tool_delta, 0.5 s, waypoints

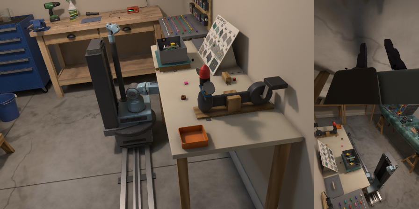R 285 1454 1880, 8 100 1, 8 0 -100, 36. Base. Camera 1539, -6 52 85, 99 11 0

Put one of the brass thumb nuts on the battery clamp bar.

R602541554500550500497 B500500500
